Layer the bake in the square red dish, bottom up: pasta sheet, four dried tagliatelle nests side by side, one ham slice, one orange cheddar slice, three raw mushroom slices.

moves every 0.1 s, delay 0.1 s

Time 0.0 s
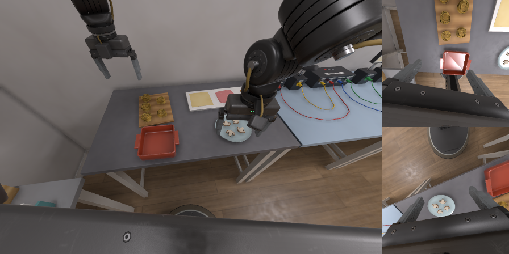C552 R536583309500600500400500505110e597501307 L437567361500600500600500495110e405491306 E503552

hold
B501500504
B505500515
B510500530
L498501501 B515501544
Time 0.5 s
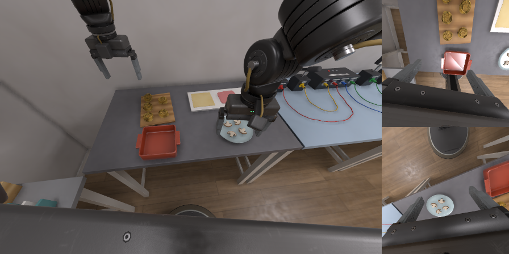C552 R536583310500600500400500505110e597501306 L437567361500600500600500495110e406491308 E503552

L496502502 B519501556
R497500502 B522501565
B524502570
B525502574
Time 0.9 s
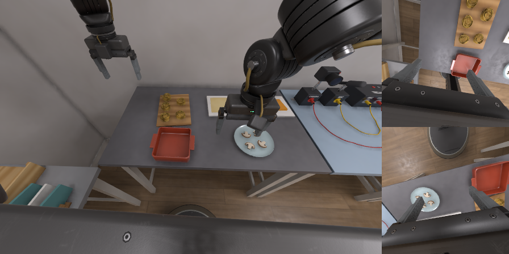C552 R536583310500600500400500505110e599501303 L436567361500600500600500495110e407491307 E503552

B525502572
L499500499 B524502568
B522501563
L500499499 B518501555
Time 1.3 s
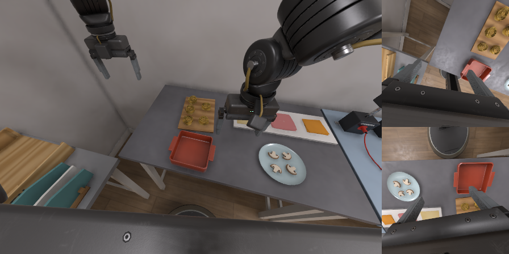C552 R535583310500600500400500505110e598501303 L436567361500600500600500495110e407491307 E503552

B514501544
L502498498 B510501530
B505500514
R503500498 L504499499
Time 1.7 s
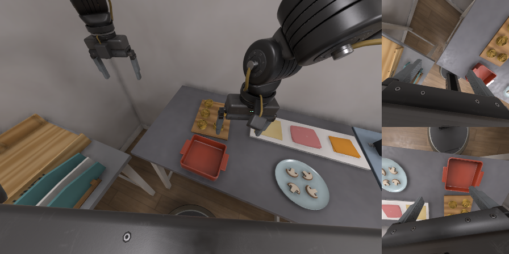C552 R536583310500600500400500505110e597501306 L436567361500600500600500495110e406491306 E503552

hold
hold
hold
hold
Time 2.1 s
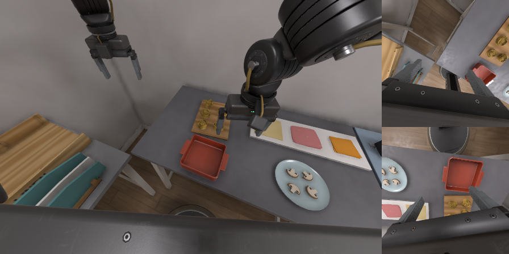C552 R536583310500600500400500505110e596501307 L437567361500600500600500495110e405491307 E503552

E496500
E476500
E445500
E416500
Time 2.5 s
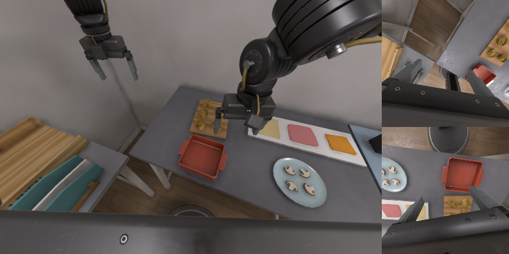C552 R532583311500600500400500500110e593501312 L430567358500600500600500500110e402491302 E500552

E402500
E409500
E437500
hold
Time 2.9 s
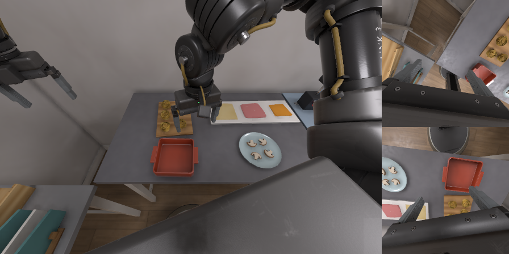C552 R500583318500600500407500463110e556501341 L388567323500600500593500537110e383491260 E478552

hold
hold
hold
hold
hold
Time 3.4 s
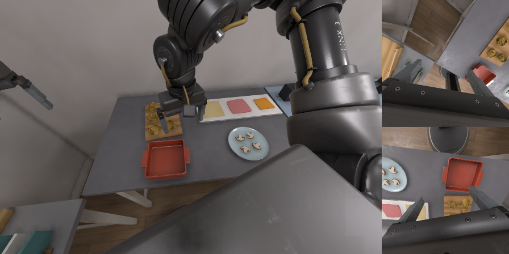C552 R494583317500600500410500456110e548501345 L382567314500600500590500544110e381491251 E474552

R503502504500503500460
R505504509500507500460e509498499
R509507518500513500460e516494497
R512509524500517500460e520492496
R514511527500520500464e521499501
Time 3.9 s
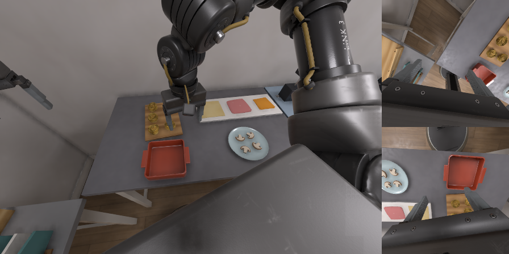C552 R495584321500600500407500464082e551500345 L382567314500600500590500544110e381491251 E474552

R515511528500521500500
R515512528500521500500
R515512528500521500500
R515511528501520500500e517504501
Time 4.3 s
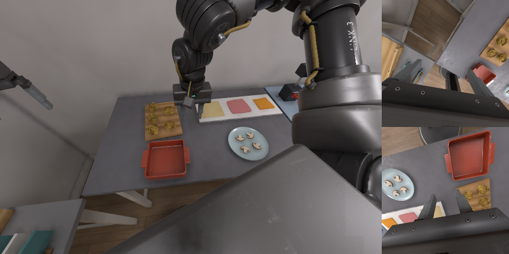C552 R501589332500600500400500491046e559503346 L382567314500600500590500544110e381491251 E474552

R514511528501520500500e515500499
R514511527501520500500e514504501
R514511527500521500500e514510504
R515511528500521500500
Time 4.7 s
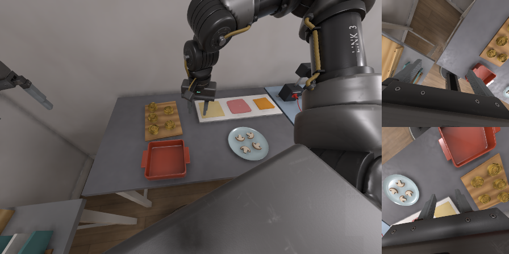C552 R507594343500600500402500519046e565505347 L382567314500600500590500544110e381491251 E474552

R515512529500521500500
R515512528500521500500
R515512528500521500500
R514511527501520500500
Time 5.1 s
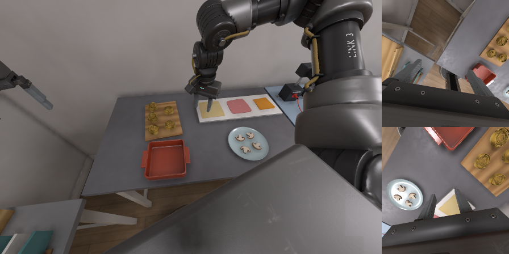C552 R512598354500600499412500547046e571510349 L382567314500600500590500544110e381491251 E474552

R515511528501521500500
R514511528501521500500
R515511528500521500500
R514512527500520500500
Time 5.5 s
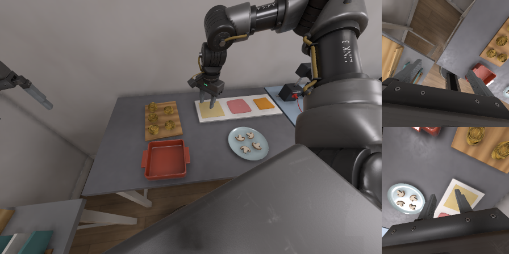C552 R518603365500600500429500570046e575515351 L382567314500600500590500544110e381491251 E474552

R514512528500520500500
R514514528500520500500
R515516528501521500500
R515521527501521500500
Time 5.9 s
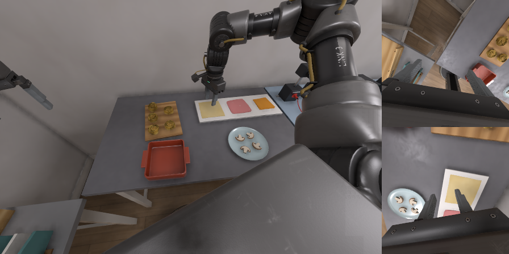C552 R524608376500600499451501587046e577520352 L382567314500600500590500544110e381491251 E474552

R514526527501520500500
R513537525500518500500
R511544522500516500500
R507540514500510500500
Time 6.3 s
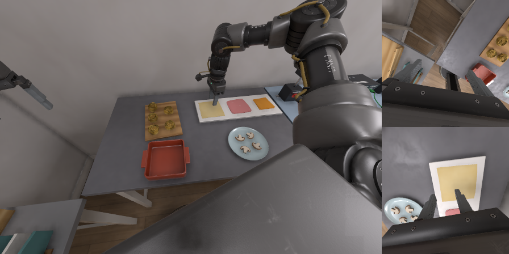C552 R529618387500600500476500597046e577528355 L382567314500600500590500544110e381491251 E474552

R503529506501505500500
R500515501501501500500
hold
hold
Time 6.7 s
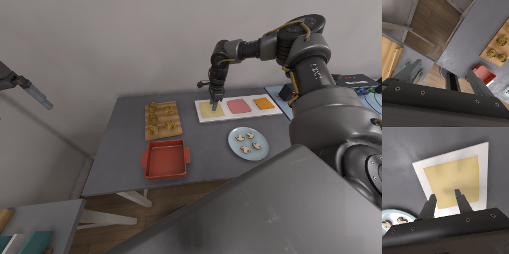C552 R531631390500600500486500599046e576536357 L382567314500600500590500544110e381491251 E474552

hold
hold
R501506500
R501514500500501500500
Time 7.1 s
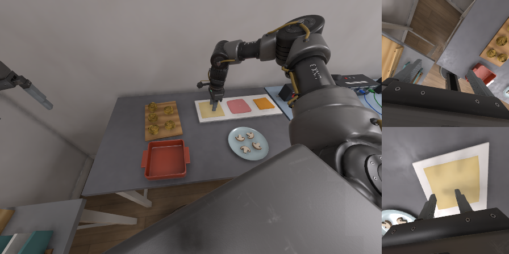C552 R531631391500600500486500599046e576536357 L382567314500600500590500544110e381491251 E474552

R501521500
R500522501
R500518500
R500512500
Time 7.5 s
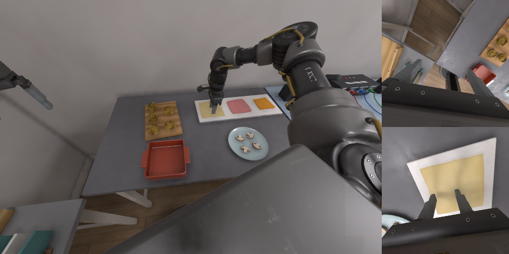C552 R531638391500600500487500599046e575541358 L382567314500600500590500544110e381491251 E474552

R500505500
hold
hold
hold
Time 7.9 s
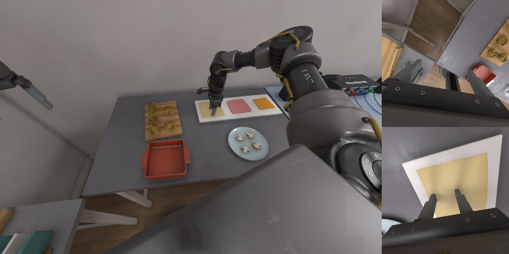C552 R531641391500600500487500599046e575543358 L382567314500600500590500544110e381491251 E474552

R500502499500500500493
R500502499500500500490
R500502498500500500490
R500502498500500500490
R500502498500500500490
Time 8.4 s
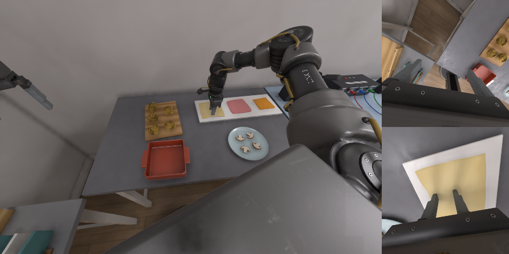C552 R531641391500600500487500599036e575543358 L382567314500600500590500544110e381491251 E474552

R501502499500500500490
hold
R501502499500500500493
R501502498
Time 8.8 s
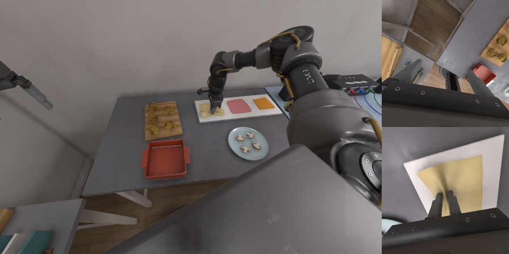C552 R531641390500600500486500599016e575542358 L382567314500600500590500544110e381491251 E474552

R501502498500500500495
hold
R501502498
hold
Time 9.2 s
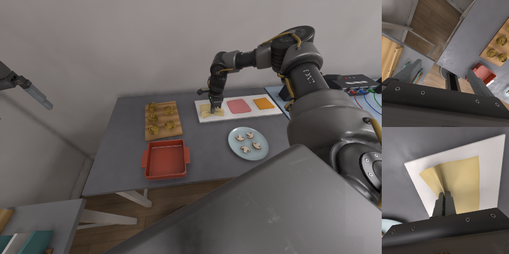C552 R531641390500600501487499599003e576542358 L382567314500600500590500544110e381491251 E474552

hold
R501502499499500500490
hold
hold
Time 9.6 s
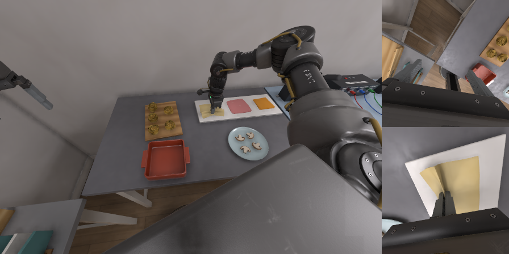C552 R531641389500600500487500599003e576542358 L382567314500600500590500544110e381491251 E474552

R501493499
R501483499
R500465500
R499452499500501500500
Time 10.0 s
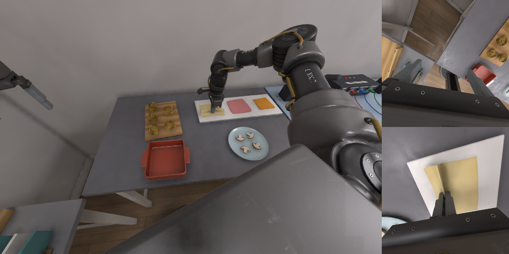C552 R532638389500600500486500599003e576541357 L382567314500600500590500544110e381491251 E474552

R496443496500503500500
R493444490500506499500
R488454481500511499500e499470492
R482465473500516500500e495470492
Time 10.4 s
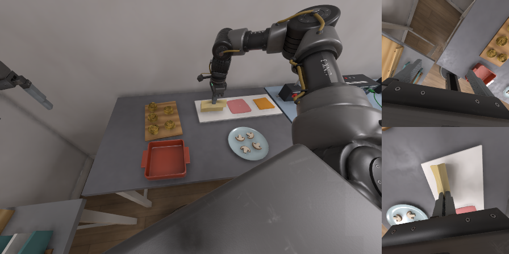C552 R530618388500600500491500600003e579530355 L382567314500600500590500544110e381491251 E474552

R478477468499519500500e493476494
R478486467499520500500
R478494466499520500500
R478498468500520500500e488493500
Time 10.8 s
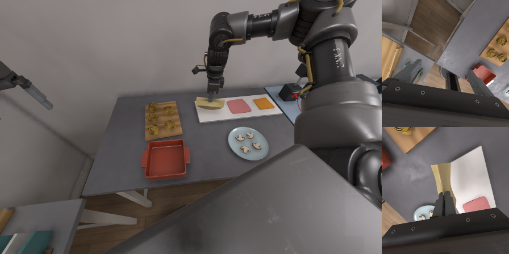C552 R523607376500600500514500599003e576521353 L382567314500600500590500544110e381491251 E474552

R478500468500520500500e484489499
R477500467500521500500e483489499
R477500466499521500500
R478500467499520500500
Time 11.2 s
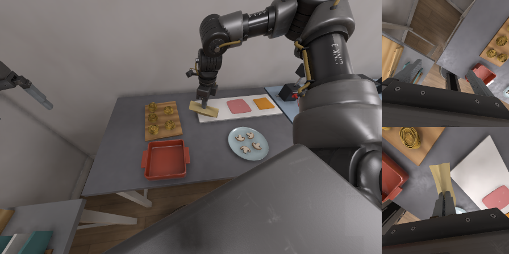C552 R514607363500600501540499591003e571517352 L382567314500600500590500544110e381491251 E474552

R478500467499520500500
R478501467500520501500
R478501467500521500500
R478500467500521500500
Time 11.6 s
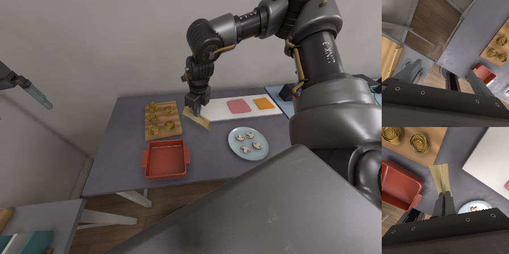C552 R505607350500600500564500577003e562516353 L382567314500600500590500544110e381491251 E474552

R478500467499520500500e472495498
R478500467499520500500
R478500468500521500500
R478500467500521500500
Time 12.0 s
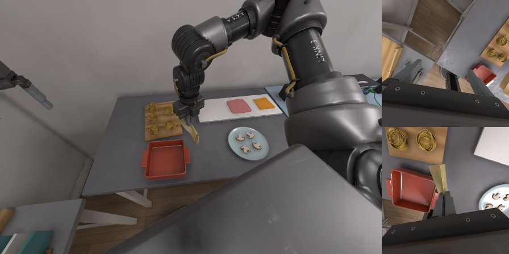C552 R497607337500600500582500557003e551515352 L382567314500600500590500544110e381491251 E474552

R478500467500520500500
R478500467500520500500
R478500468500520500500
R479500469499519500500
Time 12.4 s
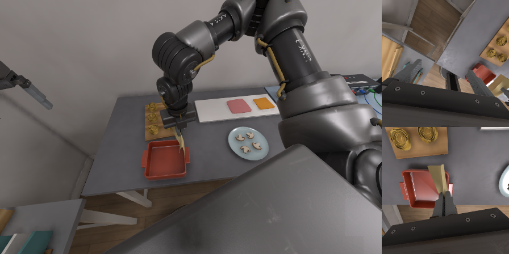C552 R488607324500600500595499532003e537514350 L382567314500600500590500544110e381491251 E474552

R484500476499515501500e476496491
R490500483500511501500e483496493
R495500492500506500500
hold
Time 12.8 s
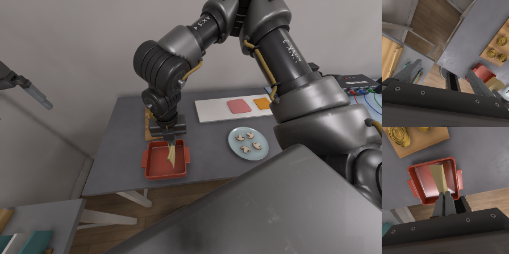C552 R481607314500600500599500512003e527513347 L382567314500600500590500544110e381491251 E474552

R500500500
hold
hold
hold
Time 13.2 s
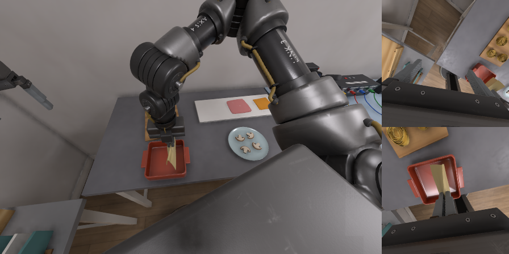C552 R481607313500600500600500510003e526513346 L382567314500600500590500544110e381491251 E474552

hold
hold
hold
hold
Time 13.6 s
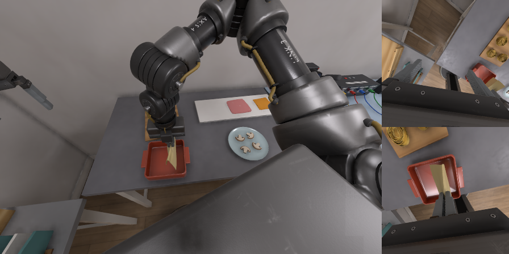C552 R481607313500600500600500510003e526513347 L382567314500600500590500544110e381491251 E474552

hold
hold
hold
hold
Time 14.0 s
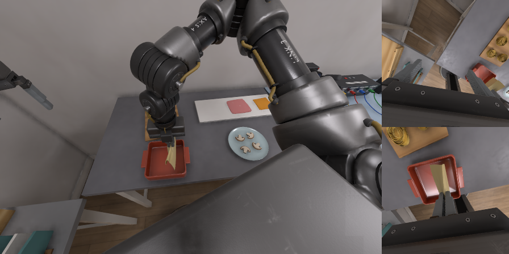C552 R481607313500600500600500510003e526513347 L382567314500600500590500544110e381491251 E474552

hold
hold
hold
hold
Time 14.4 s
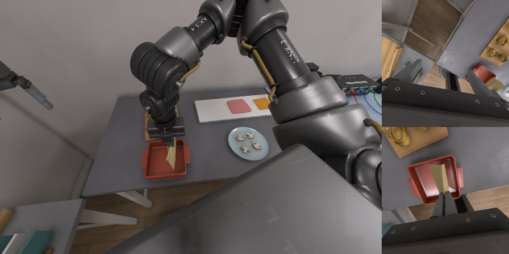C552 R481607313500600500600500510003e526513346 L382567314500600500590500544110e381491251 E474552

hold
hold
R500508500
R500517500
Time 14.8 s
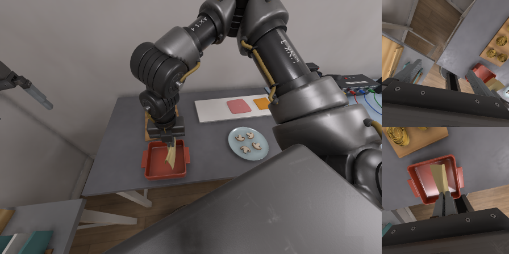C552 R481607313500600500600500510003e526513346 L382567314500600500590500544110e381491251 E474552

R500528500500501500500
R499534500
R495536499
R490534499
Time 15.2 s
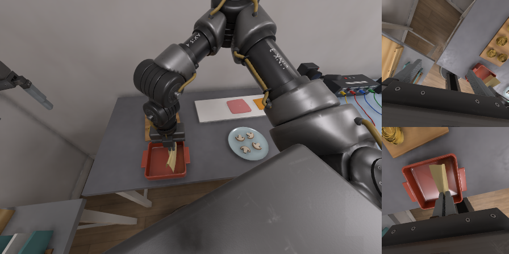C552 R480617313500600500600500509003e522521349 L382567314500600500590500544110e381491251 E474552

R481528498
R474523497
R470520497e473516490
R471519497e475515490
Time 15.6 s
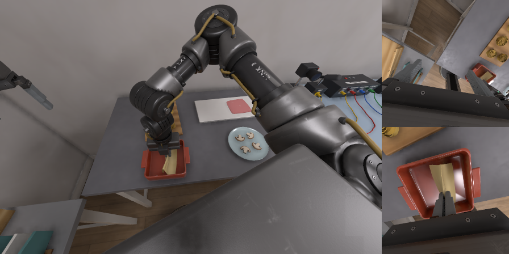C552 R474629312500600500600500509003e514532348 L382567314500600500590500544110e381491251 E474552

R475516498e480511491
R481513498e485510493
R492511499
R500511500
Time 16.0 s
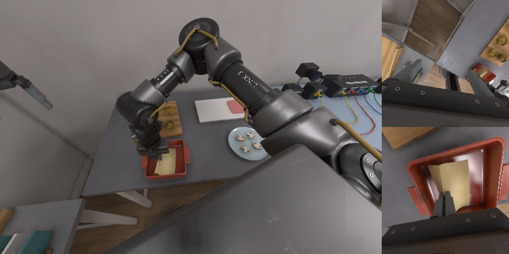C552 R464635311501600500600499509003e506536344 L382567314500600500590500544110e381491251 E474552

R506512501
R508513501
R508512500
R506510500500500500516
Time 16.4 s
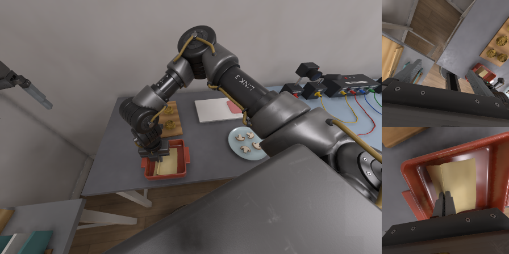C552 R465640312500600500600500509003e505540345 L382567314500600500590500544110e381491251 E474552

R503506500
R500503500500500501531
R499502500
R499502500500500500519
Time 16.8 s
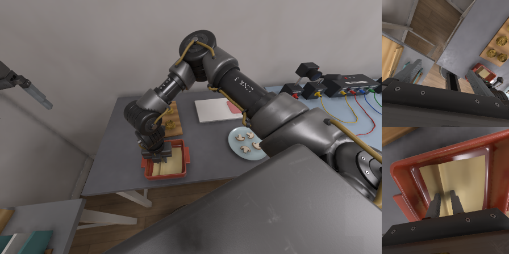C552 R466643312500600500600500509031e506542346 L382567314500600500590500544110e381491251 E474552

R499502500
R499502500
hold
hold
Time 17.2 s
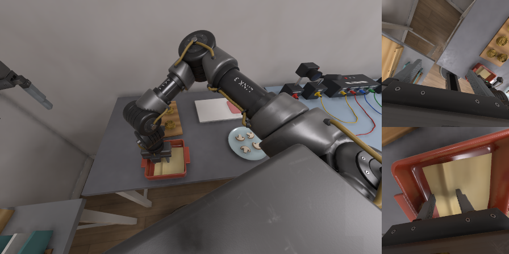C552 R466642312500600500600500509050e506542346 L382567314500600500590500544110e381491251 E474552

R499500500
R499499500
hold
R500499500
hold
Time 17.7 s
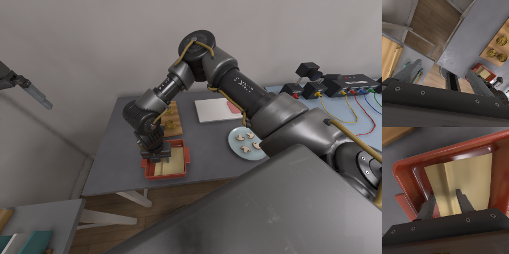C552 R465642311500600500600500509050e506542346 L382567314500600500590500544110e381491251 E474552

hold
hold
R500496500
R500492500
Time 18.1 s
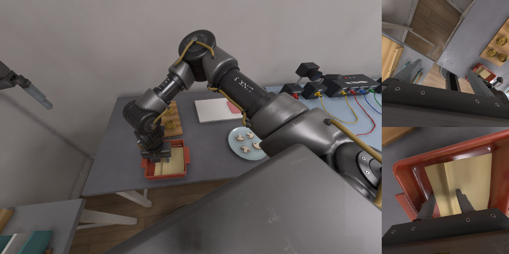C552 R465642311500600500600500509050e506542346 L382567314500600500590500544110e381491251 E474552

R500489500
R501490500
hold
hold
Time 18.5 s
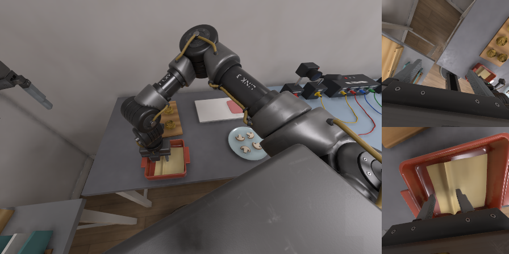C552 R465638312500600500600500509050e506539346 L382567314500600500590500544110e381491251 E474552

R500500500
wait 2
R503502500500500500488
R506506501
R507509501
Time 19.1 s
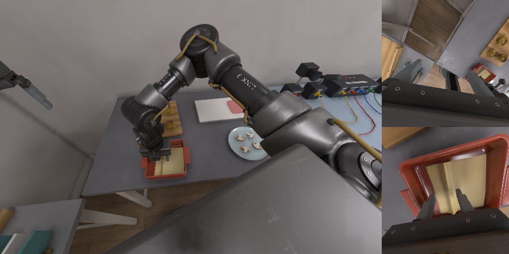C552 R466639312500600500600500509050e507539346 L382567314500600500590500544110e381491251 E474552

R505509500
R503509500
R501508500
R500505500
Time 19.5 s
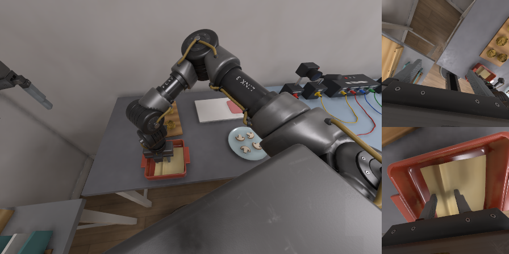C552 R468642312500600500600500509038e507542347 L382567314500600500590500544110e381491251 E474552

hold
hold
hold
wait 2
R499503500500500500503
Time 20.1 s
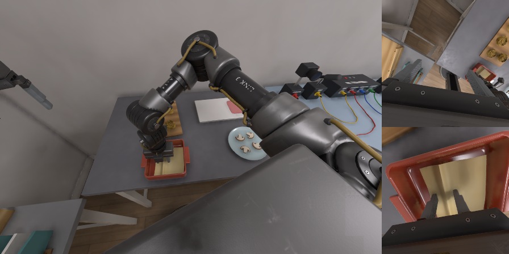C552 R468642312500600500600500509038e507542347 L382567314500600500590500544110e381491251 E474552

R497503500500500500507
R496503499
R496503499500500500503
R496503500
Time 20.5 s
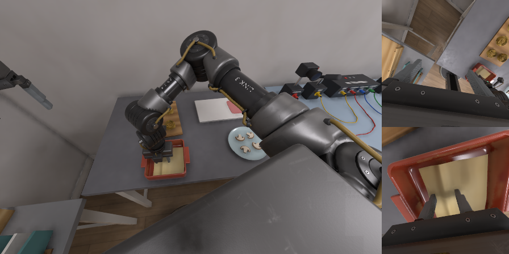C552 R467642312500600500600500510048e507543347 L382567314500600500590500544110e381491251 E474552

R496503500500500501504
R496503500
R496503500
hold
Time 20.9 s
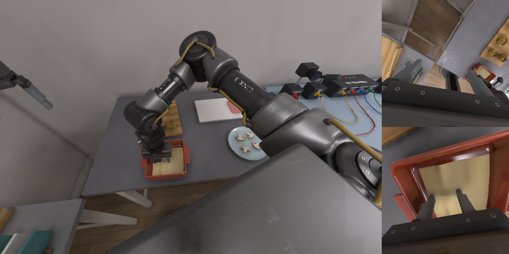C552 R466642312500600500600500510052e506543346 L382567314500600500590500544110e381491251 E474552

hold
hold
R499502500500500500497
hold
R500501500
